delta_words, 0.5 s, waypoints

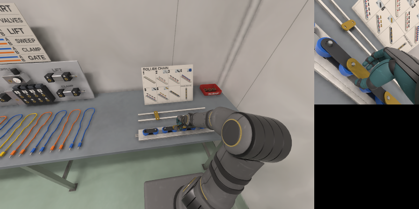R 144 615 453, 0 100 0, -14 0 99, 35, tips 12 15 105, 18 62 105, 3 63 106. Base. Head -8 43. Camera 669, 0 68 73, 100 0 0

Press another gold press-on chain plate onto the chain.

R right 1 up 4 near 1 ccw 1 close 1t500500500i500500500m500500500 B500501500 E496497
